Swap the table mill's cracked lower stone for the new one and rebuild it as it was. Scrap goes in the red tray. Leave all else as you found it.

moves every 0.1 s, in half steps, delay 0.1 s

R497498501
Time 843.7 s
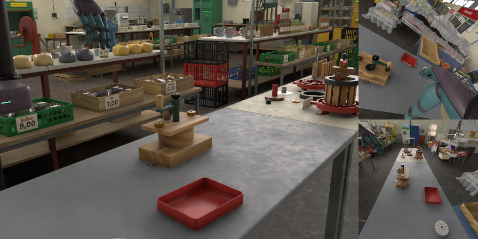C517 R439522517500600500561500421096t515488623i521606624m504606625r487607622l472604602e335445532

B504502503
B513509510
B524518521
R505504496 B535526530
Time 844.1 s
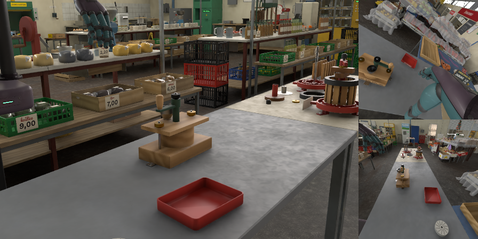C517 R442522518500600500563500422096t515488623i521606624m504606625r487607622l472604602e337445531

B543531536
B547534539
R501500498 B547534539
B543532537
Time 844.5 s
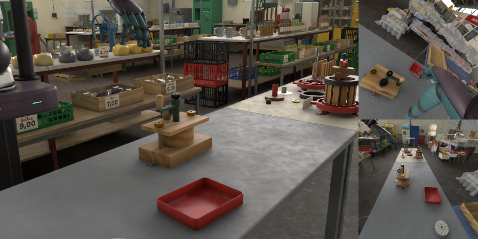C517 R465522524500600500570500429096t515488623i521606624m504606625r487607622l472604602e360445528

B536527532
B527520524
B516511514
hold
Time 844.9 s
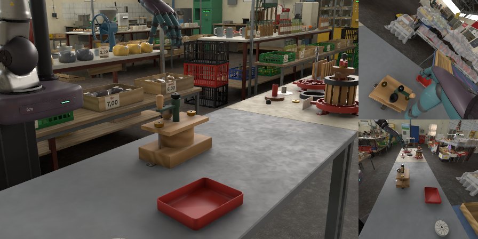C517 R488523534500600500577500436096t515488623i521606624m504606625r487607622l472604602e381445527

hold
hold
hold
hold
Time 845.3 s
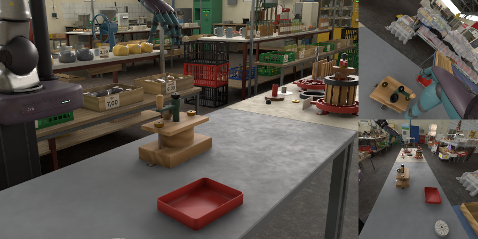C517 R487522534500600500577500436096t515488623i521606624m504606625r487607622l472604602e382445527

hold
hold
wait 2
Ri501500500r500495501
Rm501500500r500472499l501485506
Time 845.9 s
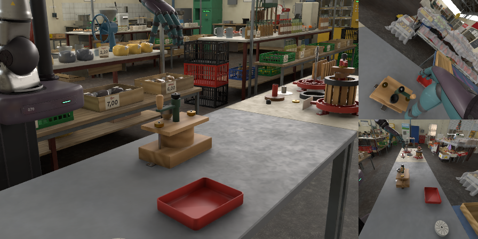C517 R488522534500600500577500436096t515488623i521606624m504606625r487607622l472604602e383445526

Ri502500500m502500500r501440477l505454502
Rr502442452l507437477
Rr505468448l506454454
Rr502494469l504483458
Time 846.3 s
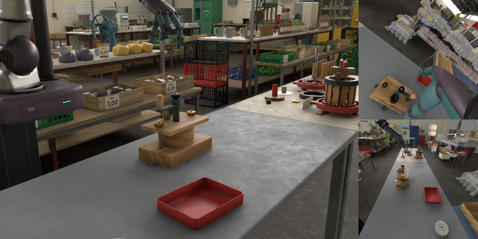C517 R488522534500600500577500436096t515488623i523605624m506606625r489547598l474556603e383445526

Rr500500490l500500480
Rr500500498l500502495
R498496499500504500500t500509501i500488501m500491500r500500499l501501498
R499492497500516500500t500512501i500485501m500488500
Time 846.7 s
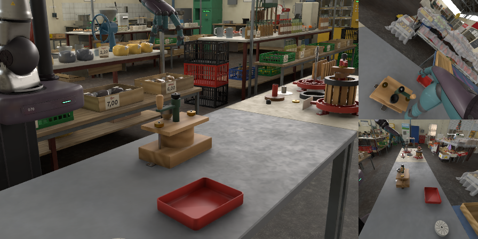C517 R488522534500600500577500436096t515488623i523606624m506606625r490540567l478539561e383445526

R502488497500536500500t500514501i501487500m500488500r500500499
R507488492500568500500t500512500i501489500m500488500
R511492490500598500500t500513500i500488500m500488500
R514498488500620500500t500512500i500488500m500488500
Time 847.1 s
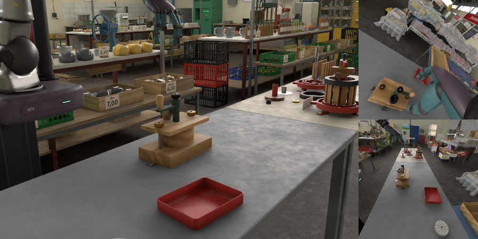C517 R488521534500600500563500422071t515503624i524588625m506592625r490540566l479539560e388446525

R514504485500630500500t500511500i500495500m500489500
R514510485499636502500t500503500i500496500m501495500
R514516485499636502500t500502500m501496500
R514522485499636502500t500501500
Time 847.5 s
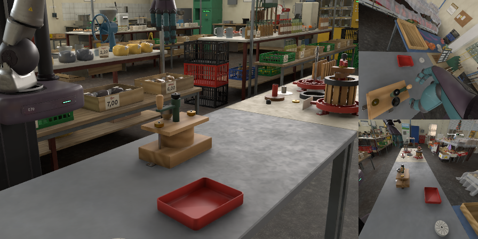C517 R491521532500600501492501400047t515516624i524578625m506578625r490540566l479539560e410452526

R511526486499622502500t501512498i499494499m500493498r500501498l500500498e596558527
R506526490499592502500t500502500i500498500m500498500r500501500l500500499e563542540
R503522495499562502500i500501500m500501500e537528552
R501520498500544500500r500500501l500500501e521522562
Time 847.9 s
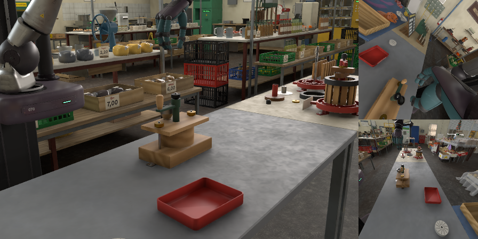C517 R494526529500600500426500433035t516522624i523573625m507573624r490541565l479539559e428461530

R502520497500534500500e517524573
R501524498499522497500e512520558
R499526497498512499500e508514533
R497518498e505506512
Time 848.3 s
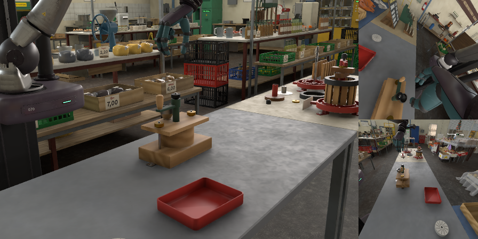C517 R495530529500600500413500451042t515518624i523575625m507576625r490541566l479539560e431465541

hold
hold
hold
hold
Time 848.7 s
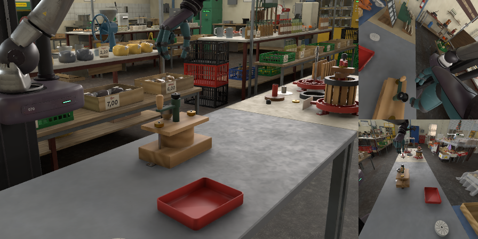C517 R495532529500600500412500453042t515518624i523575625m507576625r490541566l479539560e431466543

hold
R497498498
R494498499
hold
R494498499
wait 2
R497502501
R497514501e500518500
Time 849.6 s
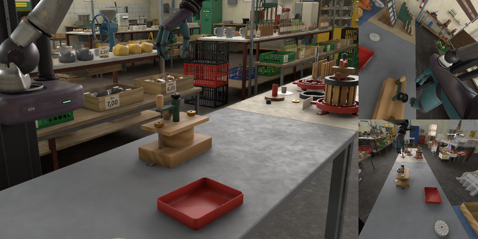C517 R494532529500600500412500453042t515518624i523575625m507576625r490541566l479539560e431465543

R497530501e500536500
R496548500e502550501
R497560498e502554501
R496560500e502554501
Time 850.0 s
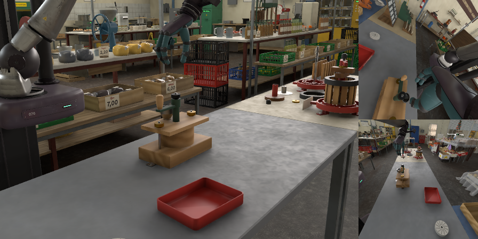C517 R494537529500600500412500453042t515518624i523575625m507576625r490541566l479539560e431470542

R497554501e502554501
R497550501e502552501
R498546499e502550501
R497544498e500548500
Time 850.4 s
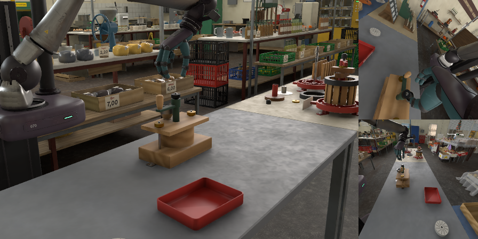C517 R494548529500600500412500453042t515518624i523575625m507576625r490541566l479539560e431479543

R497534498e498548499
Re498532499
R497504501
hold
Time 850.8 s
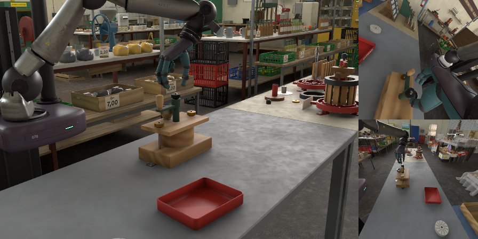C517 R494555528500600500412500453042t515518624i523575625m507576625r490541566l479539560e431487542

hold
hold
R497508501501502498500
R497516501501506498500
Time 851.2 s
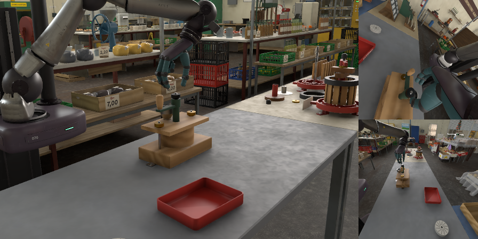C517 R494554529500600500412500453042t515518624i523575625m507576625r490541566l479539560e431488542

R499526502
R500532500500506500500
R498532499
R497526498
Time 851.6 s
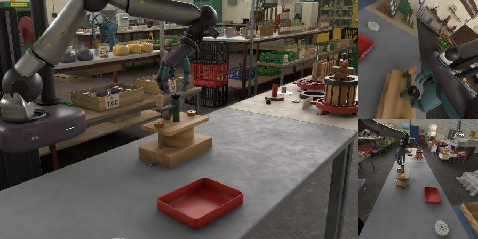C517 R495559529500600500410500456042t515518624i523575625m507576625r490541566l479539560e432489543

R496514500
R497506501
hold
hold
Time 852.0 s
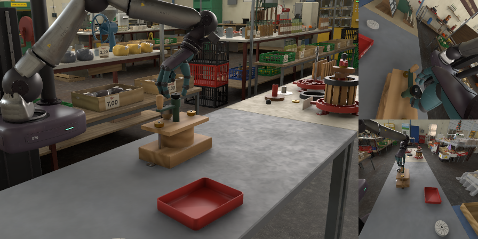C517 R495562529500600500410500457042t515518624i523575625m507576625r490541566l479539560e433489543

hold
Rt500506500i500495500m500495500
hold
Rt500506500i500495500m500495500
Rt500505500i500495500m500495500
Rt500504500i500496500m500496500
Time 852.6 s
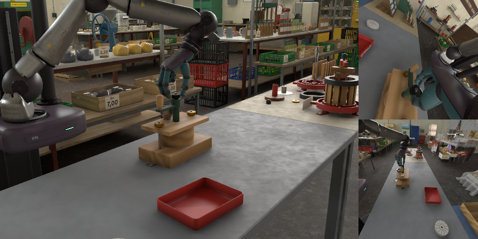C517 R495562529500600500410500457032t515524624i523570625m507571625r490541566l479539560e433489543

Rt500504500i500495500m500495500
Rt500499500i500495500m500495500
Ri501500500m500495500
Rt500506498i500498499m500499499
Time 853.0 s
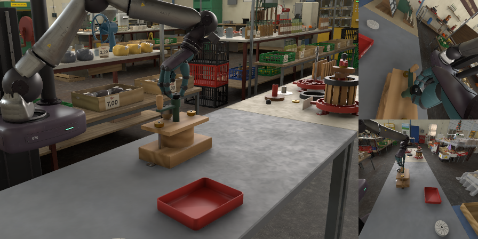C517 R495562529500600500410500457025t515525625i524566626m507565625r490541566l479539560e433489543

Rt501519495i499493498m499495498r500500498l500500498
Rt502522493i498490497m499492496r500500497l501500497
Rt502520494i498490497m499491496
R496498500500496500500i498489497r500500497l501501497
R496498500500478500500t502520494r500500497
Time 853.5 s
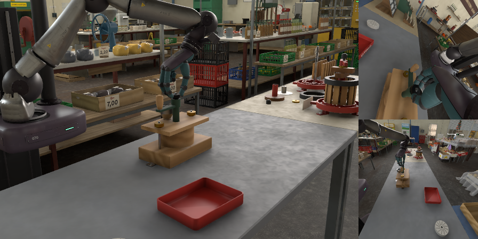C517 R495562529500600500410500457021t515528624i524565625m506564625r490541564l479539557e433489543

R496498500500450500500t502521494l500500498
R496498500500414500500t502521493i499488496m500492497r500500497l500500498
R496498500501384498500t502523492m500491496l500500498
R497498498500364500500t502526491i498486496m500490496r500501497l500501498
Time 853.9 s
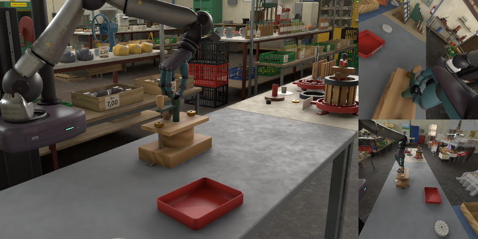C517 R495562529500600500424500435021t515528624i524565625m506563624r490540560l479540554e429486544

R498498499500356500500t502527490m500489495l500501498
R498498499500356500500r499501498
R497498501498356499500i498486495m500489496l500501499
R497498501498356499500r499501499l500501499
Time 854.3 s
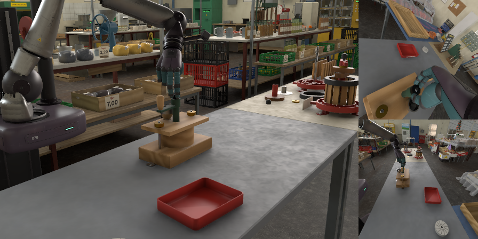C517 R495562529500600501498501400020t515529624i524565625m506563624r490541557l479541552e412476541

R497498501498360499500
R497498501501376498500
R497498501501396498500
R496498502501410498500
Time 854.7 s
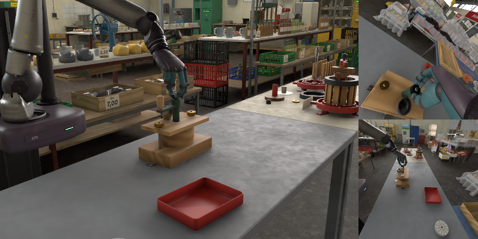C517 R495562529499600500574501432020t515529624i524565625m506564625r490542556l478542551e395469532

R496498502501420498500
R497498501501426498500
R497498501501430498500
R497498501500434500500e503502464
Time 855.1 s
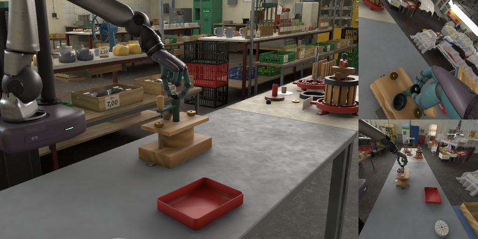C517 R495562529499600500598501478020t515530624i525565625m506564625r490542556l478542551e389468528

R497498501502432501500
R497498501502430501500
R497498501503424499500
R496498502503422499500
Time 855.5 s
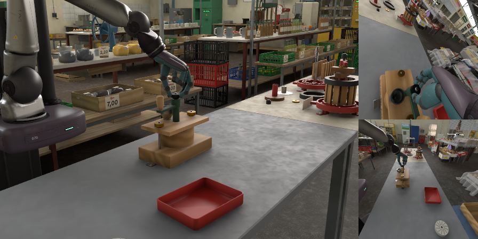C517 R495562528499600499598501520020t514530624i525565625m506564625r490542556l478542551e391468521

R496498502503408499500
R496498502502386501500e565532422
R496498502502368501500
R496498502502358501500
